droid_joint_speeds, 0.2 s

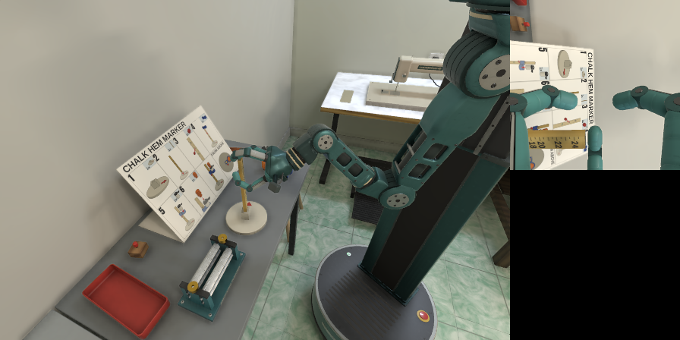R joints 47 5 128 22 -80 19, 463 -339 1055, 72 -69 0, -35 -37 86, 46, tips 0 -32 136, 28 16 136, -27 16 136. Torso joints 664. Base. Camera 716 137 1462, -44 -64 -63, -80 60 -5

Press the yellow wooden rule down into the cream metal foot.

[0.01, 0.01, -0.01, 0.00, -0.01, 0.00, 0.68, 0.000, 0.000, 0.000, 0.000, 0.000, 0.000, 0.000, 0.000, 0.000, 0.001, 0.000, 0.000, 0.00]
